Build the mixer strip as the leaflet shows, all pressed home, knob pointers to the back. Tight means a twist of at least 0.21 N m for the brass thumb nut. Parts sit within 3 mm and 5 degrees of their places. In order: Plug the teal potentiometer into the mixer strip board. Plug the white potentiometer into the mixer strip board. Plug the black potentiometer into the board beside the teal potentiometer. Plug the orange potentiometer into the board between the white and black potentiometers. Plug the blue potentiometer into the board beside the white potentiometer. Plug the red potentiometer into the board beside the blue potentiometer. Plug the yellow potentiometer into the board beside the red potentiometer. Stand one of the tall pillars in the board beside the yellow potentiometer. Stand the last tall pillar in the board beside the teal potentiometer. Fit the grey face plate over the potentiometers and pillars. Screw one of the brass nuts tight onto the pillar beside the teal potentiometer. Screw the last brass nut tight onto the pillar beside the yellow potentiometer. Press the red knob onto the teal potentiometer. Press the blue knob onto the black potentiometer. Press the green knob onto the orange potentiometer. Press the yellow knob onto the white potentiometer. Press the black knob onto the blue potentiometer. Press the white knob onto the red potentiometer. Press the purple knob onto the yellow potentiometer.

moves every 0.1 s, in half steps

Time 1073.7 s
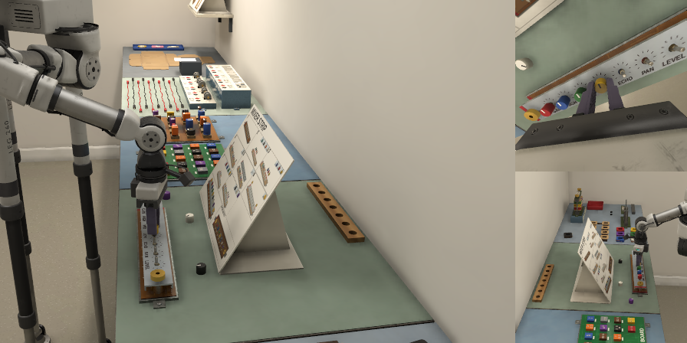C523 R449654525500600500497500400024e366559515

hold
hold
hold
R500488500
R500466500
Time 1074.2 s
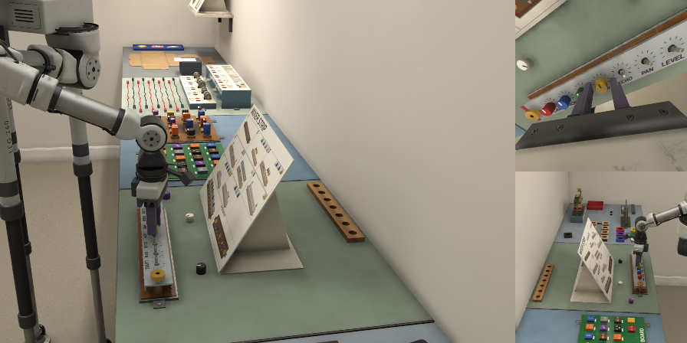C523 R450652525500600500497500400031e366559516

R512456490500504500504
R537464471500508500500
R564484452500516500500
R585506437500526500500
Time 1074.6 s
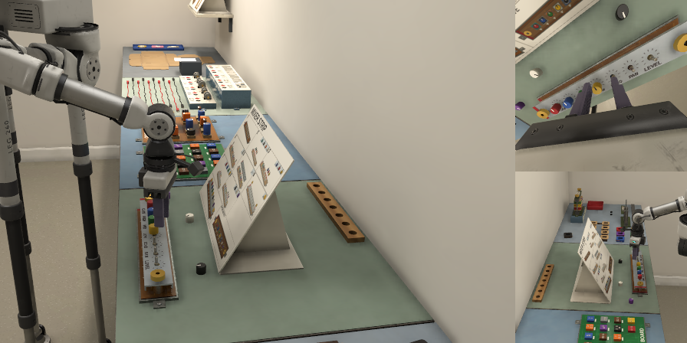C523 R457645519500600500491500400035e371556515

R580532443500530500500
R556556460500526500500
R529560479498518500500
R510548492
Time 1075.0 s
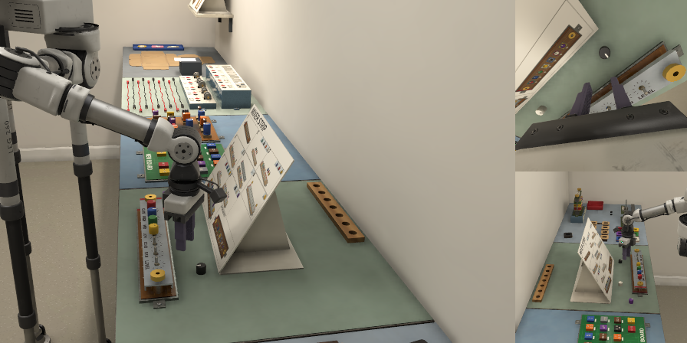C523 R470655510500600501472501404035e385564512

R502528498
R500512500
hold
R500500500500502500500
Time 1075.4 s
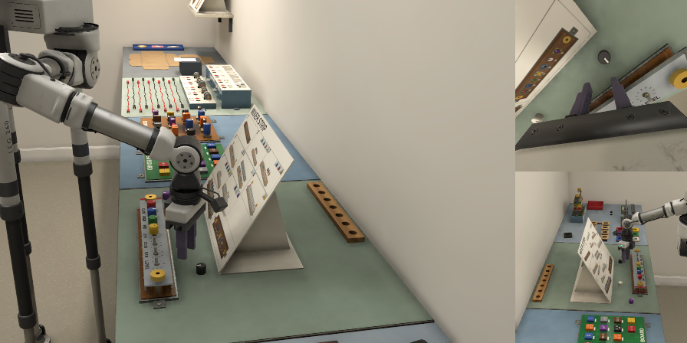C523 R470658510500600500472500404035e385566512

hold
R500500500500500500500
R510502492
R529504477
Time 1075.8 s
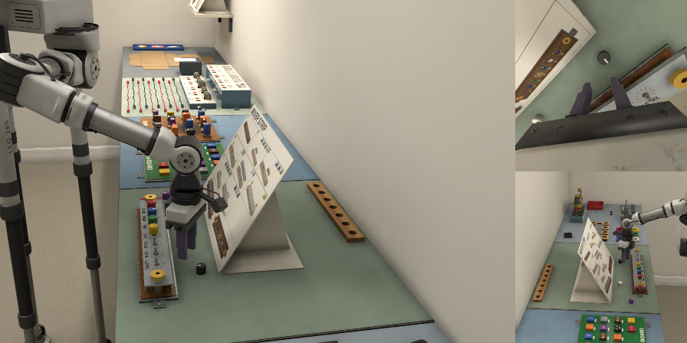C523 R471658509500600500471500404035e386567512

R539508469
R537510471
R525516481
R512526490
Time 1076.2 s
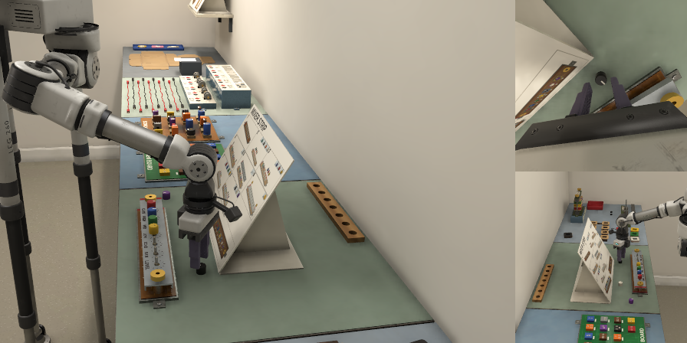C523 R478661504500600500471500404035e393570512

R502528498
R500522500
R500512500
hold
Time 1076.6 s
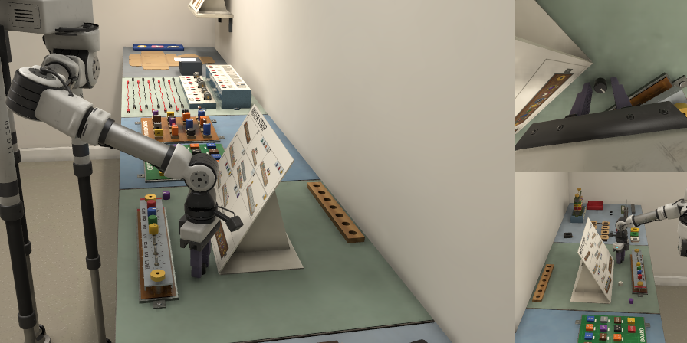C523 R479665503500600500471500404035e395573512

hold
R500500500500500500465
hold
hold
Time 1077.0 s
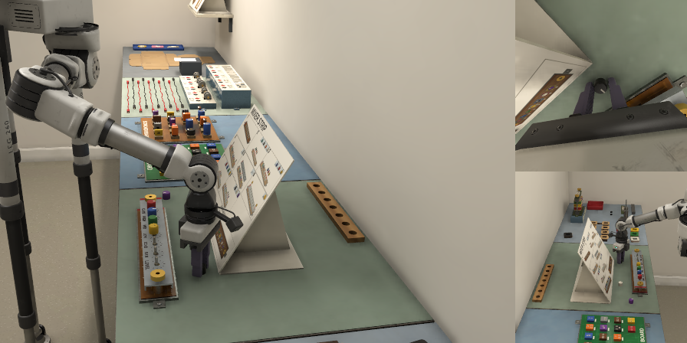C523 R479666503500600500471500404021e395573512

hold
hold
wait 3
R500472500
R500446500500498500500
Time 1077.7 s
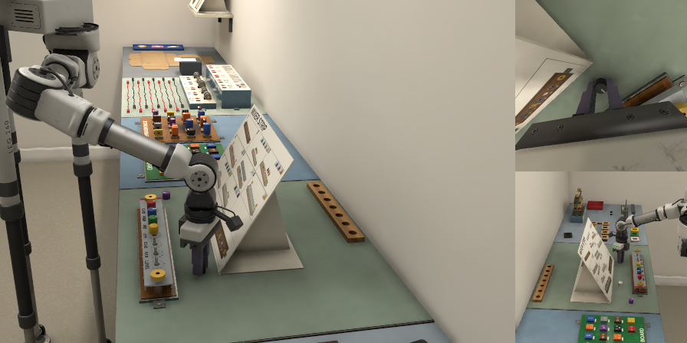C523 R479664503500600500471500404021e394572512

R498432500500486500500
R498434500500468500500
R496446500500448500500
R490462504500432500500
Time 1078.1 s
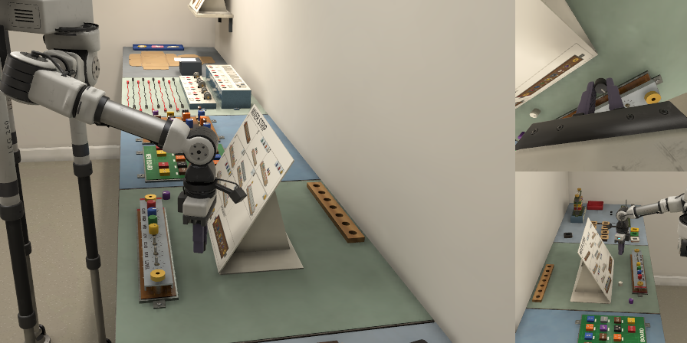C523 R478650503500600500494500400021e391565513

R484476505500424500500
R482482507502422500500
R480486509502422500500
R478490511500422500500
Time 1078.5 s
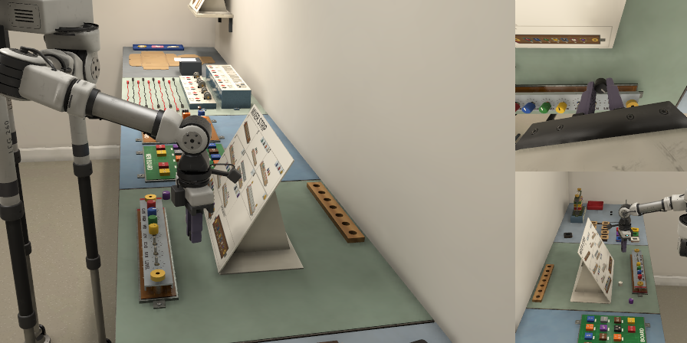C523 R474645505500600500549500413021e386563513

R476494509500422500500
R476496511500422500500
R476498511502422500500
R476498511502422500500
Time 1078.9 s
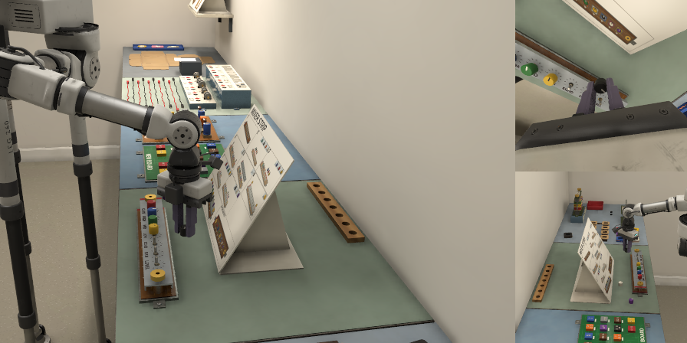C523 R469644507500600500589500455021e381564513

R476500511500422500500
R476500511500422500500
R476500511500422500500
R476500511502422500500
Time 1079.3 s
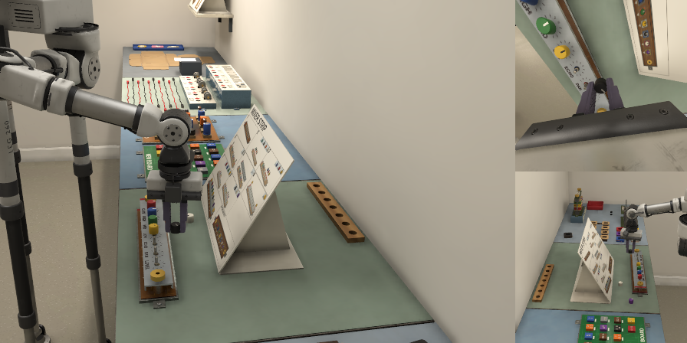C523 R464644510500600500599500511021e375564513

R476500509502422500500
R476500511500422500500
R476500511500422498500
R476502511500422498500
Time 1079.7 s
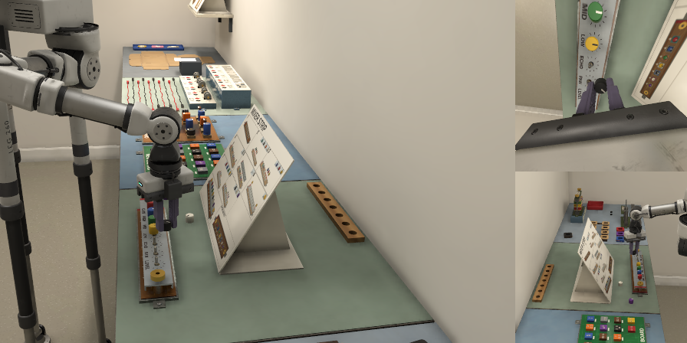C523 R458644512500600500577500564021e369565514

R472506511500424500500
R469510513500428500500
R476518511500446500500
R486522507500468500500
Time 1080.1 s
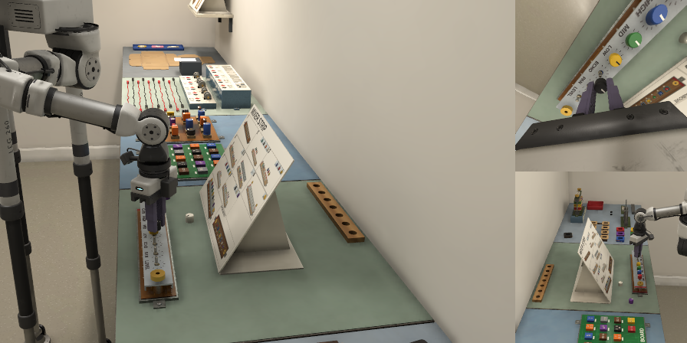C523 R452647514501600500536500593021e364566515

R494516502
R498506500500496500500
hold
hold
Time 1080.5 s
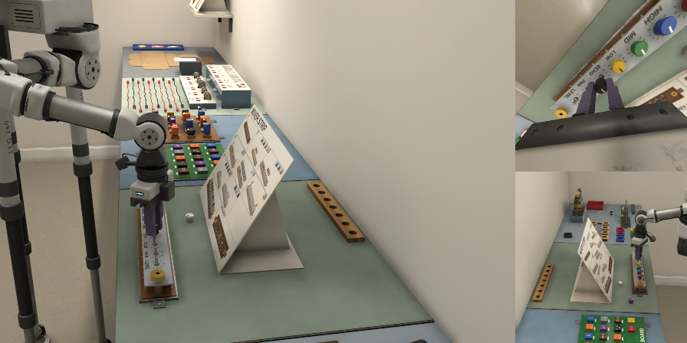C523 R451649515500600500530500595021e363567515

hold
R500504500
R500508500
R500512500
R502512500
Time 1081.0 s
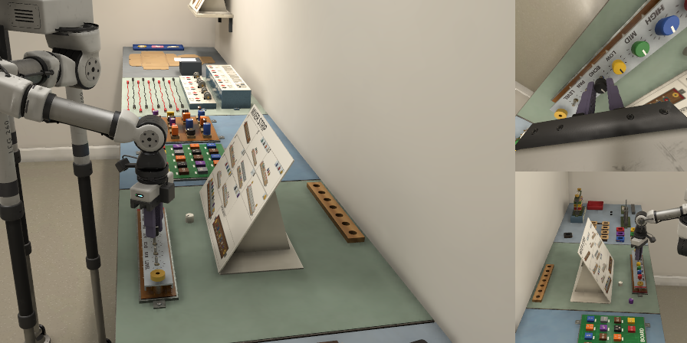C523 R451650515500600500530500595021e363568515

R502512500
R500510500
R498512500
R500516500
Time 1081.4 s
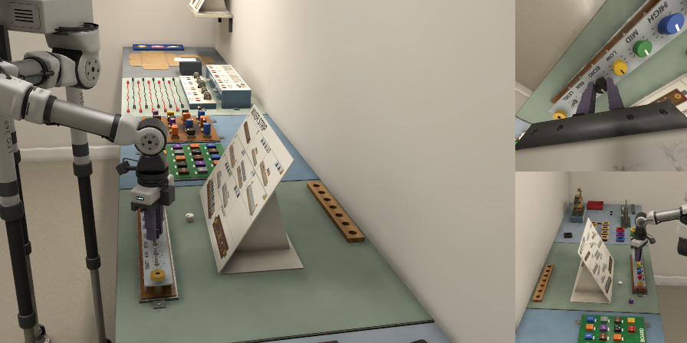C523 R452652514501600500530500595021e364569514

R500518502
R498512500
R498510500
R498516500e502516498
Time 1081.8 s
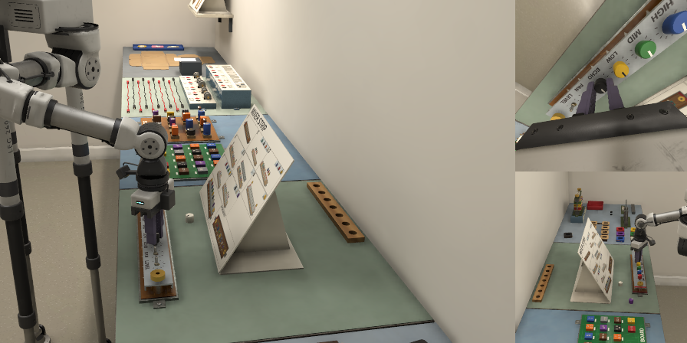C523 R452654514501600500530500595021e364570514

R500520502
R498526502
R502502500500500500500
R500500500
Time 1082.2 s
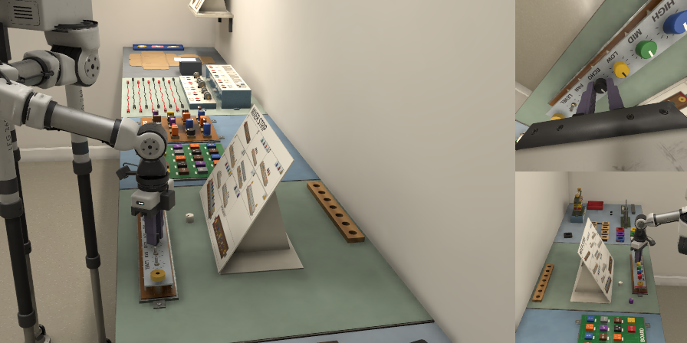C523 R452654514501600499530501595021e364571514

hold
hold
hold
hold
R498512502502500502500
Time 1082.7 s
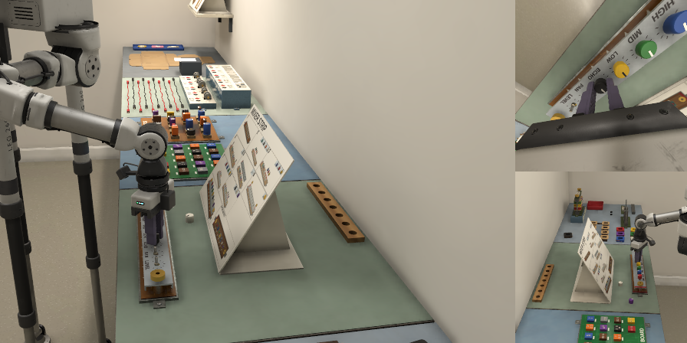C523 R452654514501600499530500595021e364571514

R498520502
R498516502
R498510502
R498508502
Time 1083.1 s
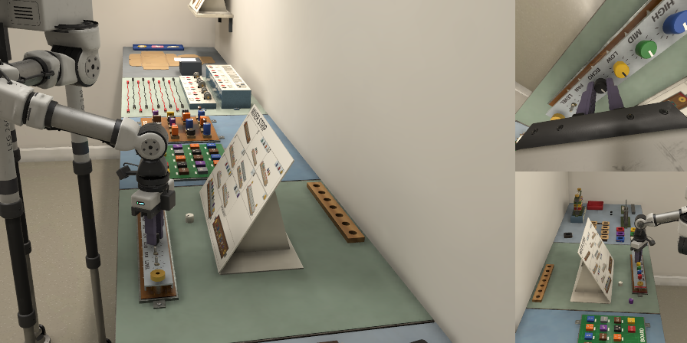C523 R452654514500600500530500595021e364571514

hold
hold
R498506502
R498504502
R498502502
R498500502
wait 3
R498498502
hold
hold
R500500500500500500500
hold
hold
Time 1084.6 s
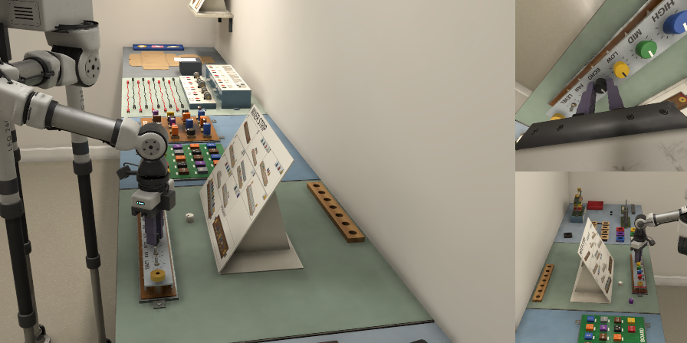C523 R452654514500600499530501595021e364571514

hold
R500500500500500500510
hold
hold
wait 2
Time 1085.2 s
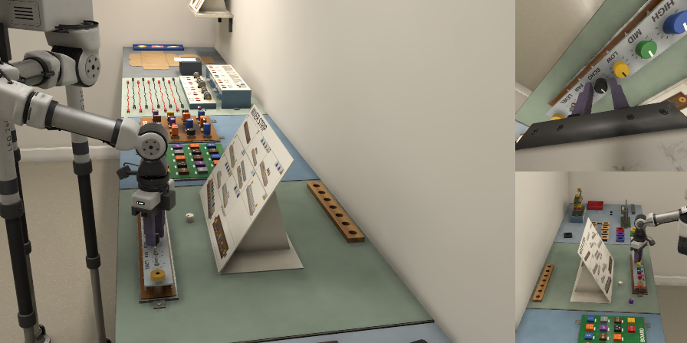C523 R452654514500600499530501595031e364571514

hold
R500492500
R498470500502500500500
R502454510502502500505
R513456533500506500500
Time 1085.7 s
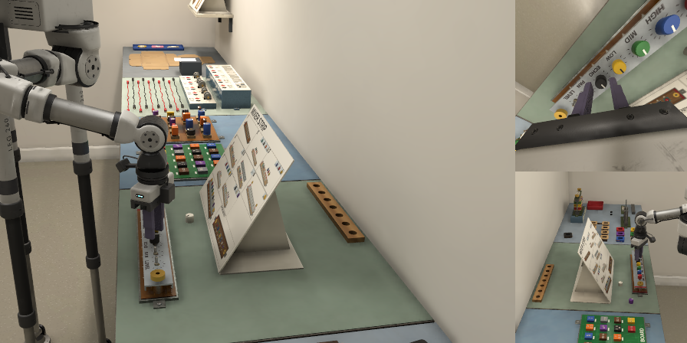C523 R452649515500600500531500595031e363568514

R526470563500514500500
R538486594500532500500
R546500610500546500500
R548514614500550500500
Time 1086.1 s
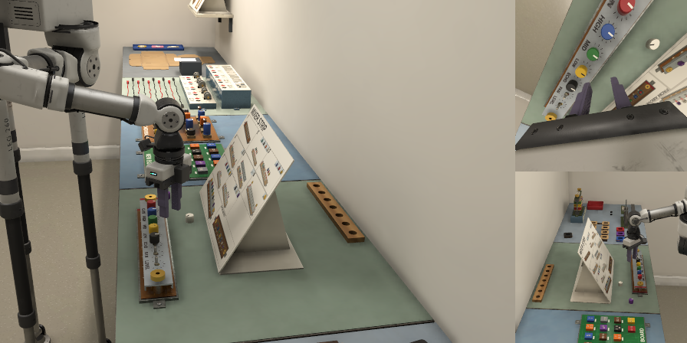C523 R459645533500600500550500587036e373565513

R540530600502546500500
R527550571502538500500
R514558541502526500500
R507548518500514500500
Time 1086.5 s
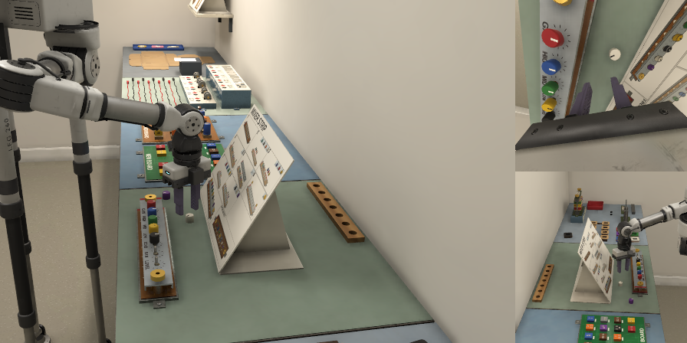C523 R466654549500600500572500569036e387570512

R502532506
hold
hold
hold
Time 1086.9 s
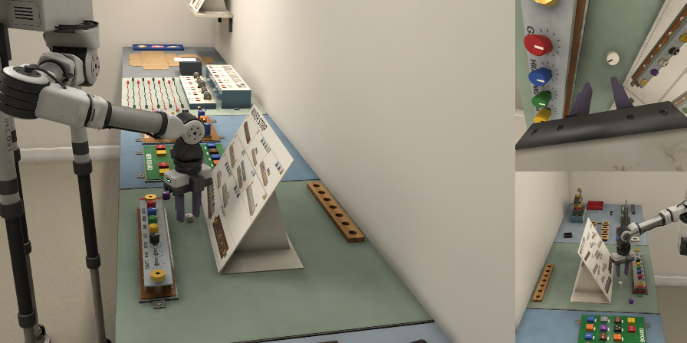C523 R466658550500600500574500568036e388572511

hold
R499502524502472500500e510504500
R498504550502442500500e524506501
R498508554500430498500
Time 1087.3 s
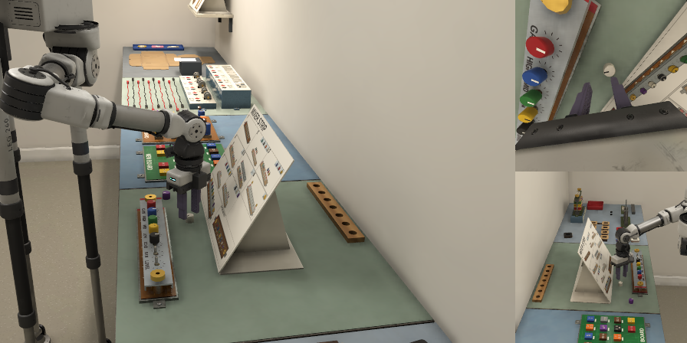C523 R466659557500600501552499585036e391573512

R498512544500436498500
R499520526500460500500
R500528508
R498526500500498500500
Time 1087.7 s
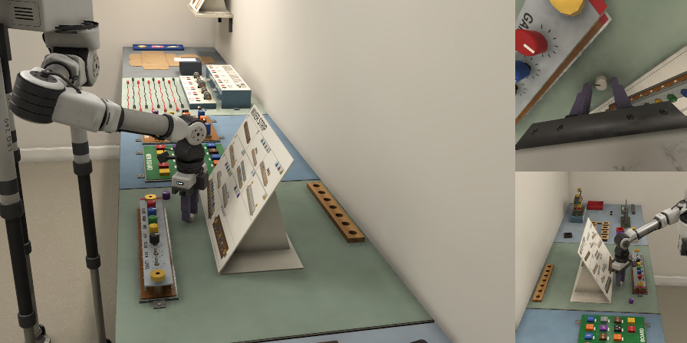C523 R465664561500600500530500595036e395574512

R500516500500500500464
R500508500
hold
R500500500
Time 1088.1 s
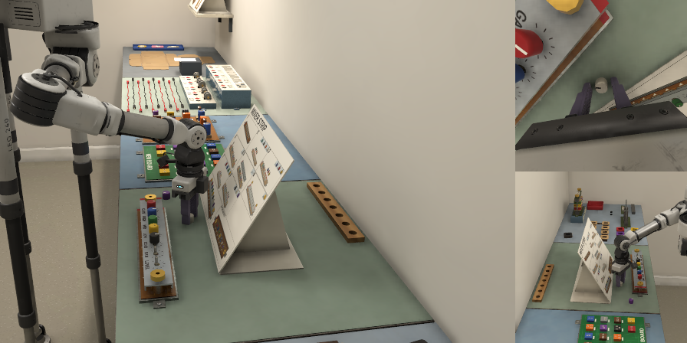C523 R465665561500600500530500595030e396576512

hold
hold
hold
hold
R500474500
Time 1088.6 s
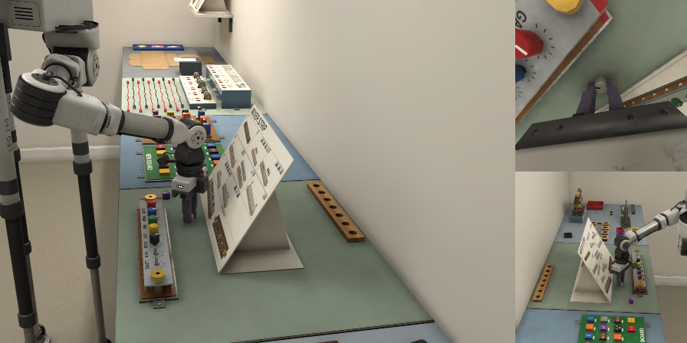C523 R465665562500600500530500595020e396576512

R500446498500502500500
R498424496500514500500e478460499
R496418490500530500500e472462501
R497434478500552500500
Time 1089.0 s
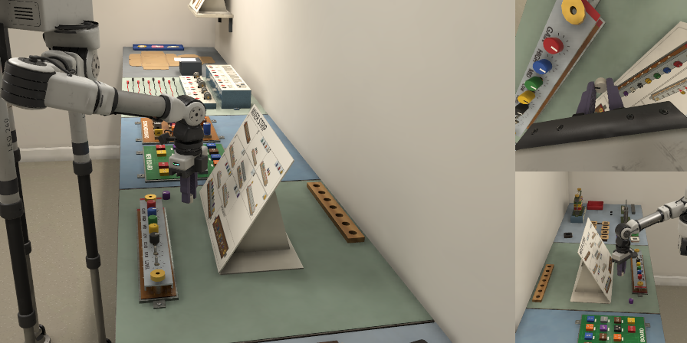C523 R465649560501600500545499589020e392568512

R493458468500568502500
R493478464500576502500
R493490462500578502500
R493498462500578500500
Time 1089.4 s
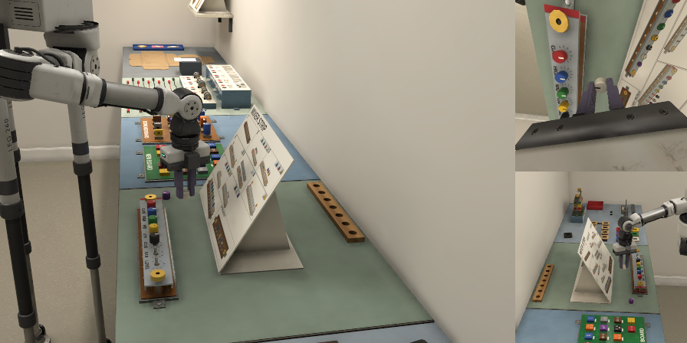C523 R464644552500600501586500551020e386564512

R491500464500576500500
R491500464500576500500
R493500462500576502500
R493500462500576502500
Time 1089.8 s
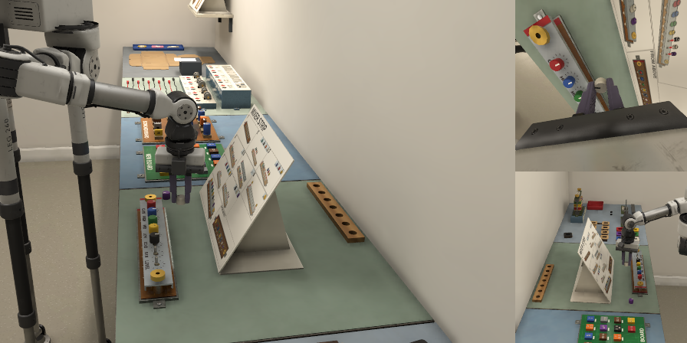C523 R462644544500600501600500497020e380563513

R493502464498578500500e480502501
R491502464498578500500
R491500464500576500500
R493500464500576500500
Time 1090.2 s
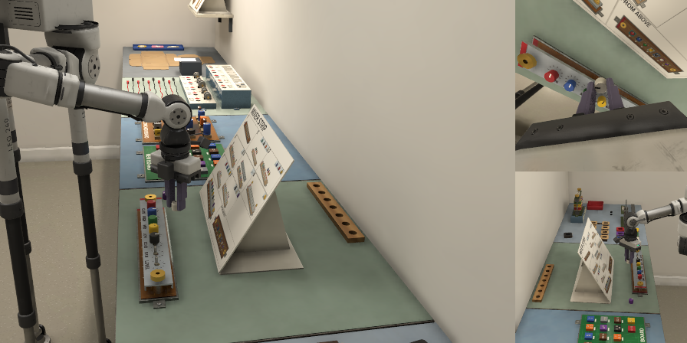C523 R460644536500600501582500442020e375563513

R493500464500578502500
R493500464500578502500
R493500464498576500500
R491500464498576500500
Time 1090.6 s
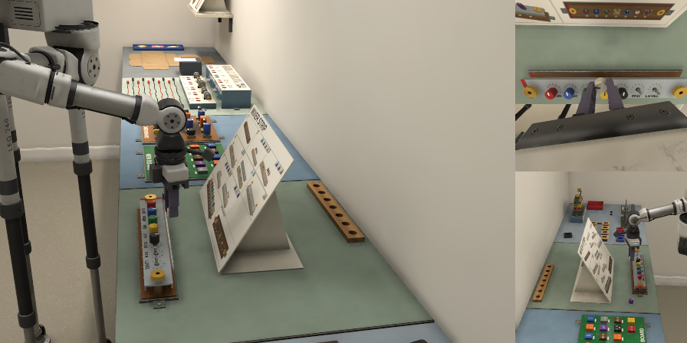C523 R459644528500600500537500407020e373562513

R491500462500578500500
R493500464500578500500
R493500464500576502500
R491500464500576502500
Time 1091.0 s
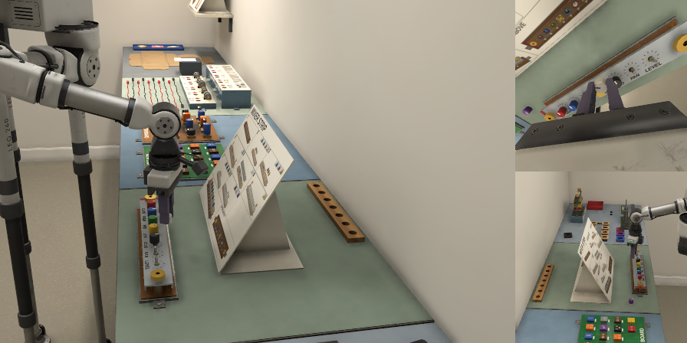C523 R457644520500600501480501402020e370561514

R491500462500576500500e490502502
R491500462498576500500e490504502
R492502458498576500500e494500502
R490506452500572502500
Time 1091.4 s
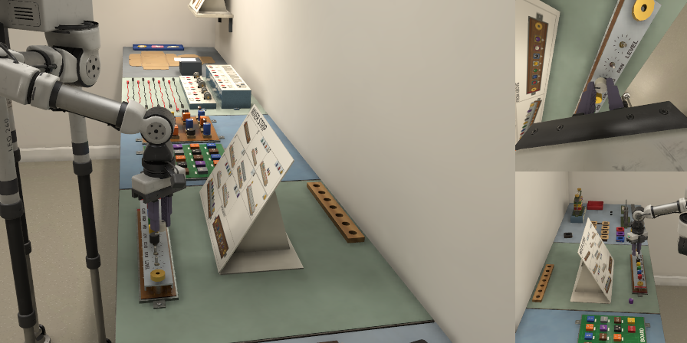C523 R455645511500600500430500428020e368561514

R490510448500562500500
R493518462500540500500
R495522480500518500500
R498514492
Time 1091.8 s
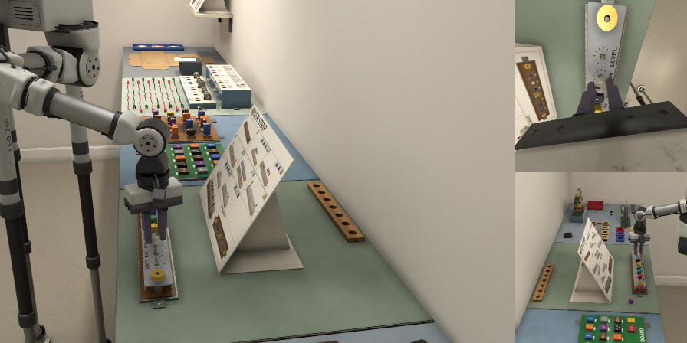C523 R454648504500600501414500448020e367562514

R500504498
hold
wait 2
R500504502
R500510502500502500500
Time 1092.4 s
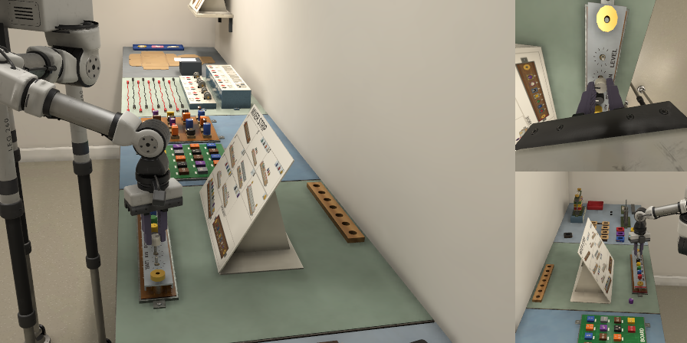C523 R454649504500600500415500448020e368563514

R500512502
R500512502
R500510502
R500510500
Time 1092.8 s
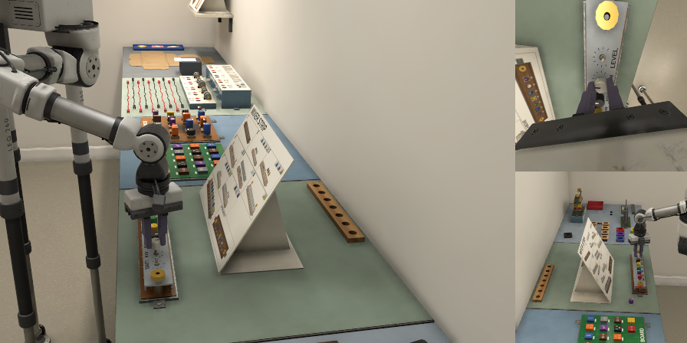C523 R454651504500600500414500449020e368564514

R500512500
R500512500
R500510500
R500510500
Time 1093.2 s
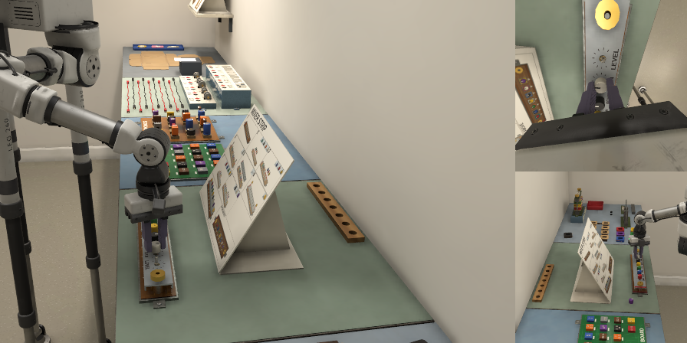C523 R454653504500600500414500449020e368565514

R500516500
R500520500
R500522500
R500528502
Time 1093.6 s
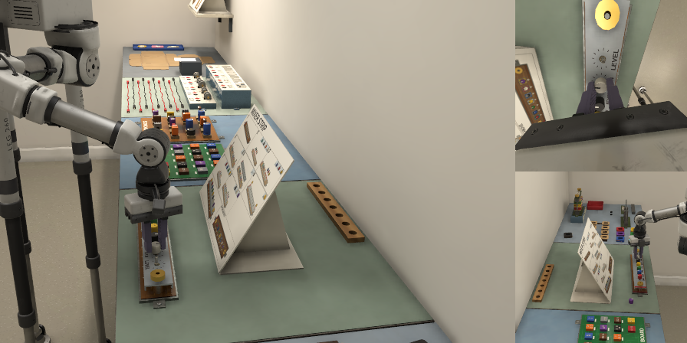C523 R454654504500600500414500449020e368565514

R502502500
hold
hold
hold
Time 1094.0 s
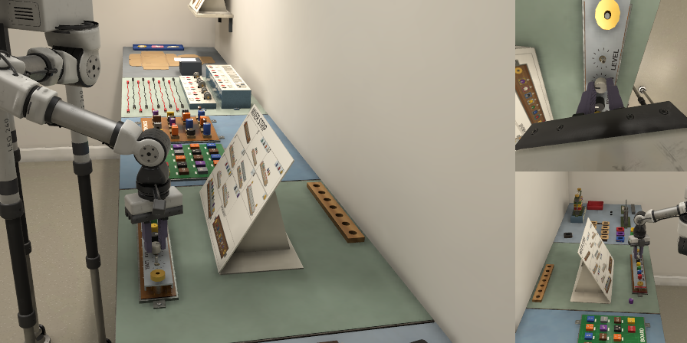C523 R454654504500600500414500449020e368565514

hold
hold
R500514500
R500524500
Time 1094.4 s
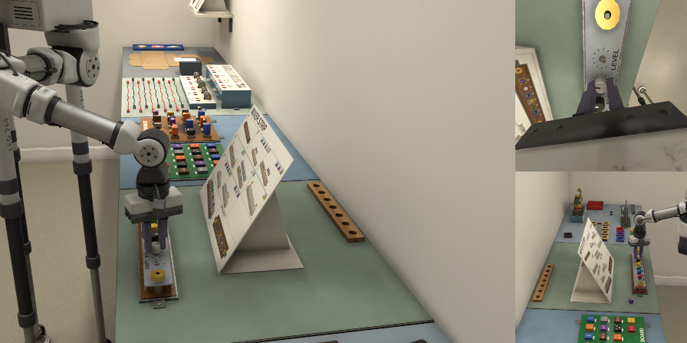C523 R454654504500600500414500449020e368565514

R500518500
R500512500
R500510500
hold
hold
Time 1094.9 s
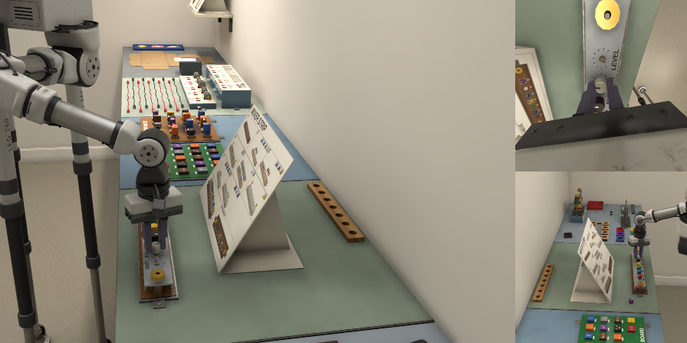C523 R454654504500600500414500449020e368565514

R500506500
R500502500
hold
R500500500
hold
hold
R500498500
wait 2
R500498500500500500511
hold
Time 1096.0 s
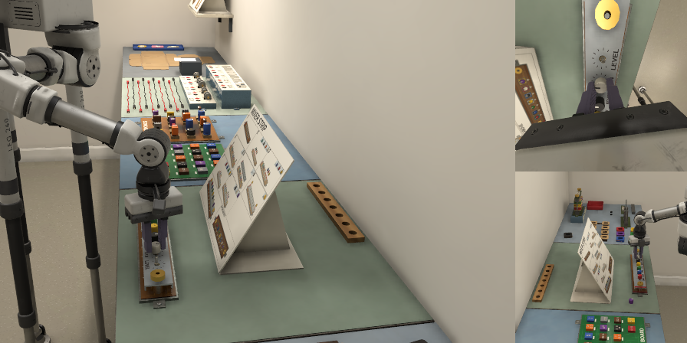C523 R454654504500600500414500449020e368565514

hold
hold
R500486502
R502462504
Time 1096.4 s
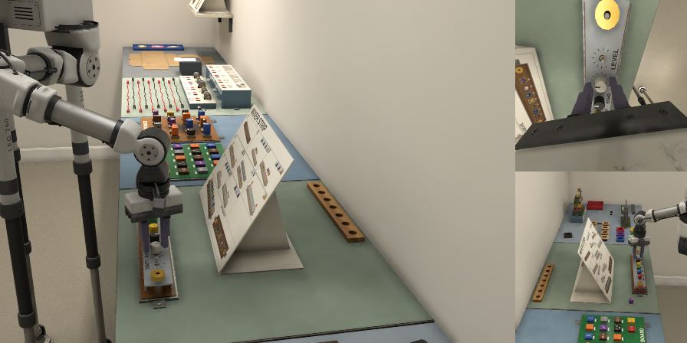C523 R454652505500600500414500449031e368564514

R509450522
R518456557
R525472581
R527488587
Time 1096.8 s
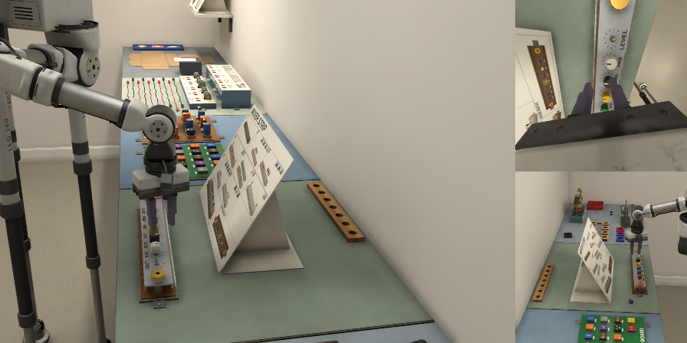C523 R457643515500600500414500449031e370558515

R525498575
R518500555
R511500532
hold
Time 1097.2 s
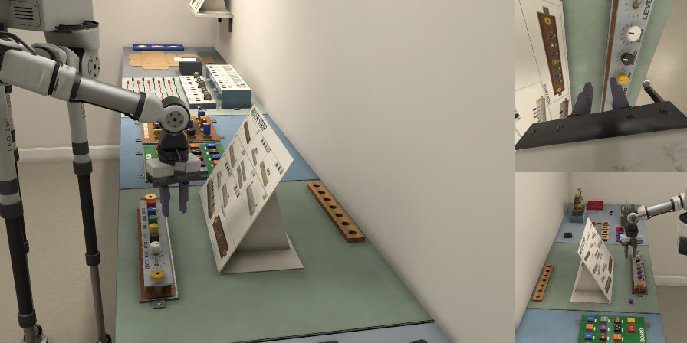C523 R461643528500600500414500449031e376557514

hold
hold
hold
B499500501
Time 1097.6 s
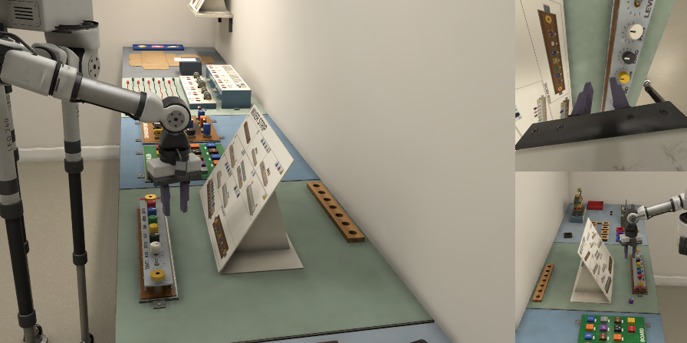C523 R461643528500600500414500449031e376557514

B494500510
B484500526
B474500543
B466499555
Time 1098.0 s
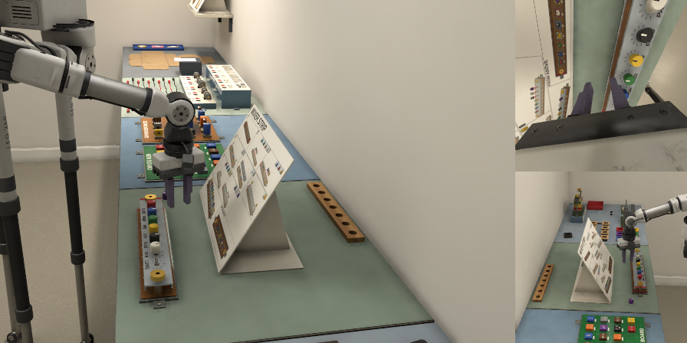C523 R462643543500600500419500441031e377557519

B463499561
B464498559
R500502500 B469499550
B478499536
